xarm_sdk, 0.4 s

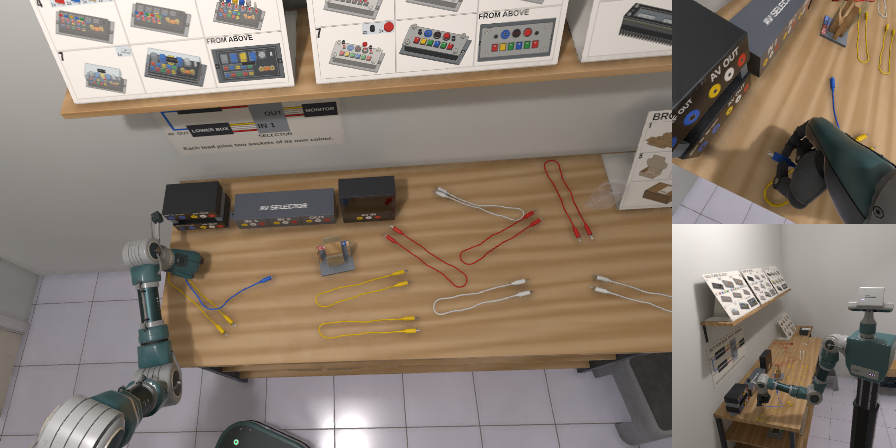R 306 -566 50, 46 -2 -89, -84 -35 -42, 1, tips 18 34 107, 19 56 108, 6 45 62, -10 43 55, -22 42 51. Base. Camera -389 -351 1276, 24 -35 -91, -92 -37 -10
arm.set_servo_cartesian([306.3, -566.0, 50.1, -154.8, -10.4, -71.9])
arm.set_gripper_position(8)
arm.move_thumb(17.9, 34.3, 106.5)
arm.move_index(18.6, 55.6, 107.8)
arm.move_middle(6.4, 44.7, 62.5)
arm.move_ring(-9.7, 43.2, 55.4)
arm.move_little(-22.1, 41.8, 50.9)
base.move(0.0, 0.0, 0.0)

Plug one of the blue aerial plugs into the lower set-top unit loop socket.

arm.set_servo_cartesian([328.2, -609.5, 31.1, -154.4, -10.6, -72.7])
arm.set_gripper_position(3)
arm.move_thumb(18.9, 40.8, 103.0)
arm.move_index(20.3, 50.5, 104.9)
arm.move_middle(6.4, 44.4, 62.6)
arm.move_ring(-9.8, 43.4, 55.3)
arm.move_little(-21.7, 41.8, 51.0)
base.move(0.0, 0.1, 0.0)
